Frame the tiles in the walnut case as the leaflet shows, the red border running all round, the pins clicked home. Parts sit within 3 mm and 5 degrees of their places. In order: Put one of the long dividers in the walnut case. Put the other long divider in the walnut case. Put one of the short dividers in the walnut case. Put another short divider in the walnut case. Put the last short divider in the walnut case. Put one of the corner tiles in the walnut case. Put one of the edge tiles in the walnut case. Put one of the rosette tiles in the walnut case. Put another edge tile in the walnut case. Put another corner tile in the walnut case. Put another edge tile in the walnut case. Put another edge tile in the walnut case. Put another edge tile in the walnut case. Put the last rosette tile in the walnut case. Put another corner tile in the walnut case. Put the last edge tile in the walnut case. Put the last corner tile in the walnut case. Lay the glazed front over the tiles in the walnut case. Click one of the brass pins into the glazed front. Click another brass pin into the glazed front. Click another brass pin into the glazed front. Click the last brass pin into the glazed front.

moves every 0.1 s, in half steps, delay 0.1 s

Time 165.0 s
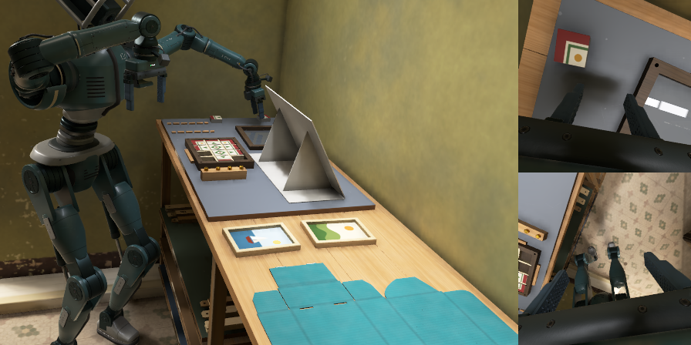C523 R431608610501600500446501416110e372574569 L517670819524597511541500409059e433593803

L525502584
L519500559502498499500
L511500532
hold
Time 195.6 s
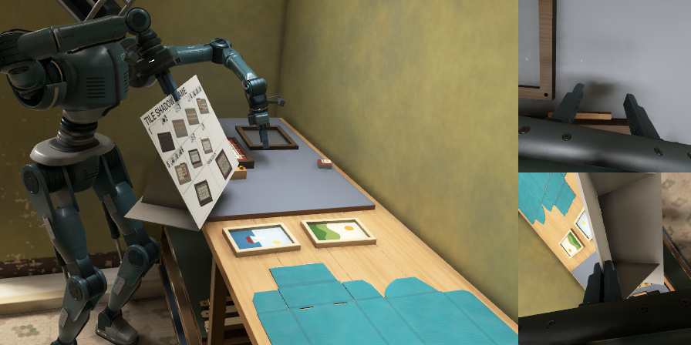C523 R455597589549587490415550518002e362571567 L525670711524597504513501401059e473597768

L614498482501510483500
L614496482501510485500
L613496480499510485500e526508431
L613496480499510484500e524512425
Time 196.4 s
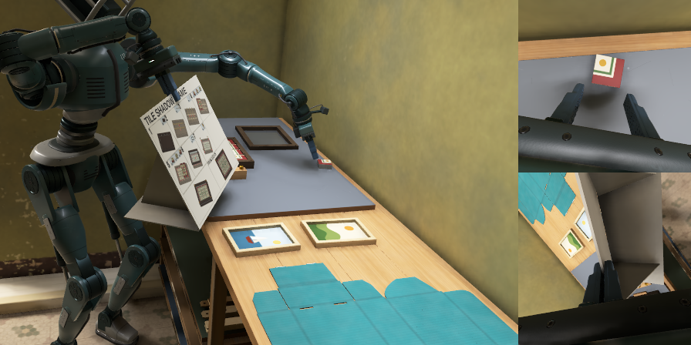C523 R455597589549587490415550518002e362571567 L571671704544590500498501400059e483605738

L523498494499502496500
L508500498
L502498499
hold
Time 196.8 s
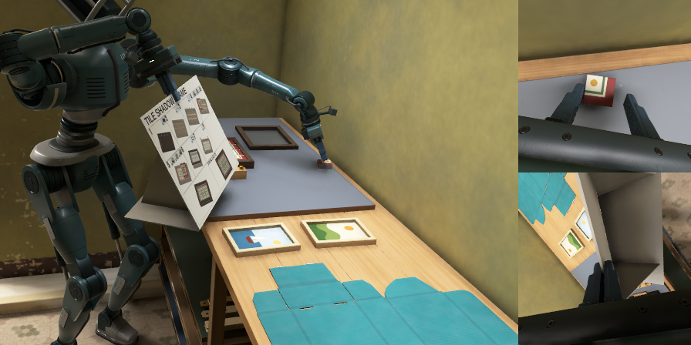C523 R455597589549587490415550518002e362571567 L575671703545589498496500400059e483607734

L500500500
L501506502500496500500
L502514506500494500500
L504524507500492500500
L506528506500490500500
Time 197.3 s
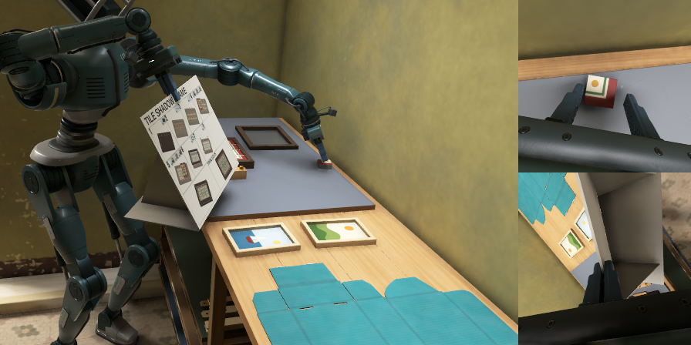C523 R455597589549587490415550518002e362571567 L576673704546589500499500400059e483609732

L504524505
L501520502
hold
hold
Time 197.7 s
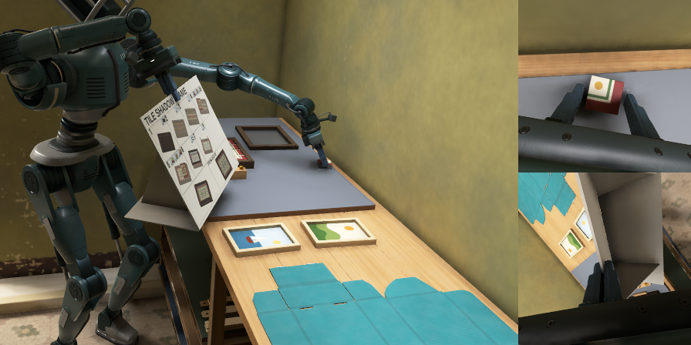C523 R455597589549587490415550518002e362571567 L576677705545589502503500400059e483611730

L500500500
hold
L500500500500500500460
L500500500500500500460
L500500500500500500460
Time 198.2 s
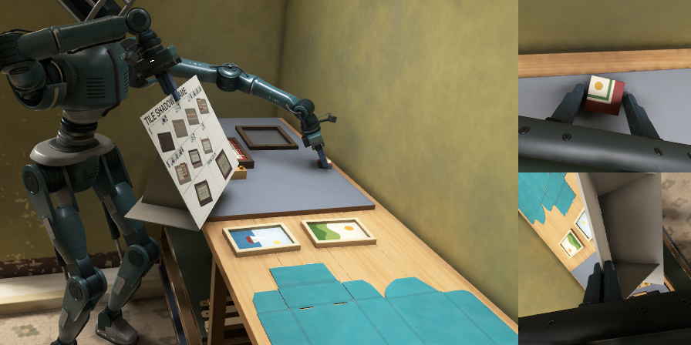C523 R455597589549587490415550518002e362571567 L576678704546589502503500400054e483612730

L498500501500500500460
L498500501500500500490
L500500500500500500490
L500498500500500500490
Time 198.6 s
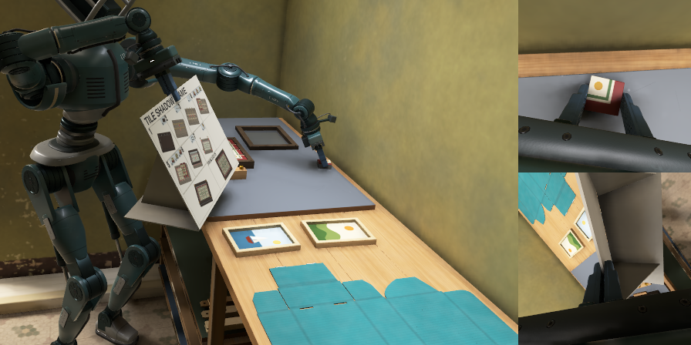C523 R455597589549587490415550518002e362571567 L576678704546589502503500400047e483612730

L498484501
L493468498
L475458494500498500500
L453454490500496500500
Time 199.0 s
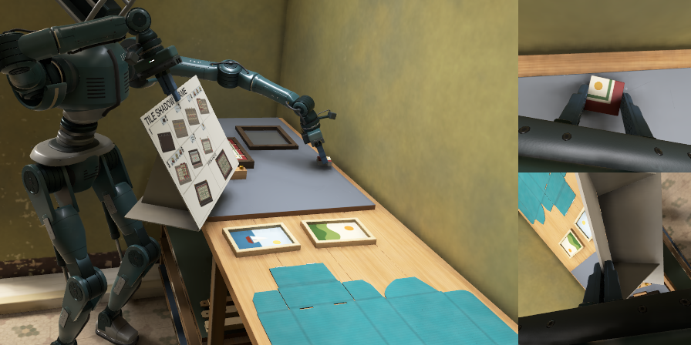C523 R455597589549587490415550518002e362571567 L575674704546589502503500400047e483609732

L429464488500494500500
L408480482500492500500
L394494478500492500500
L392500479500492500500
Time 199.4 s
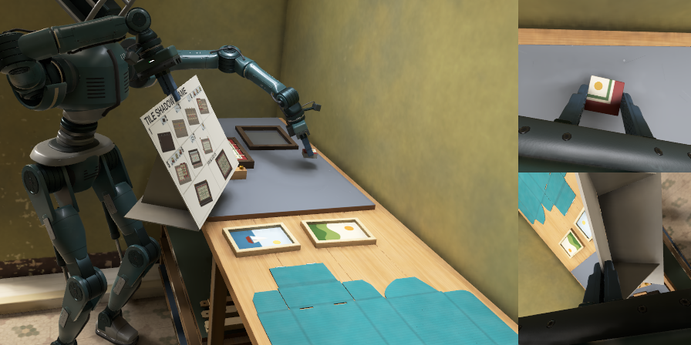C523 R455597589549587490415550518002e362571567 L558667701546589504508500400047e481599747

L392500479501492502500e488476533
L391500477501490502500
L391500477499490503500
L389502477501492502500
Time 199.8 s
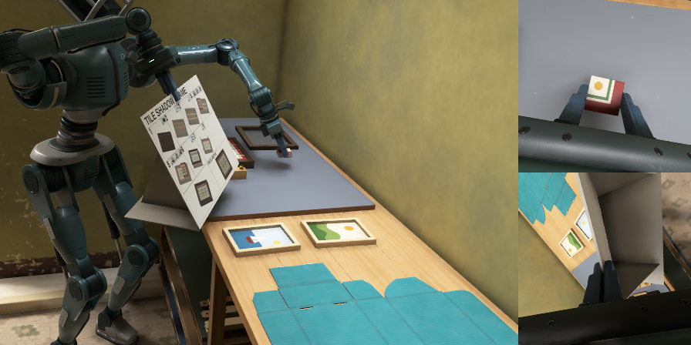C523 R455597589549587490415550518002e362571567 L532668695545589507515500401047e478593756

L391500477500492500500
L393498476500492500500
L392498479501492502500e503488484
L391500477501492502500
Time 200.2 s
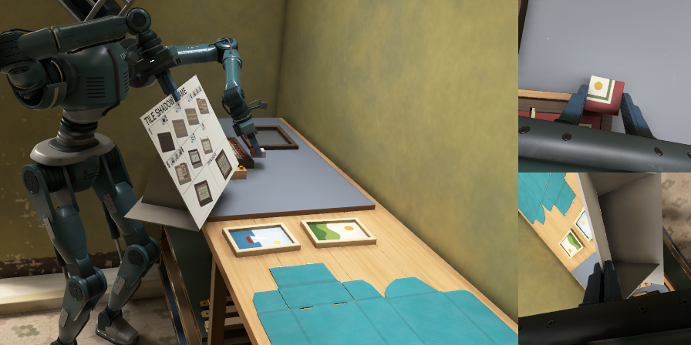C523 R455597589548587490415550518002e362571567 L509667691545589509521499402047e478592756

L391502477500490500500
L391502477500490500500
L394502478501492502500
L398502479501492502500
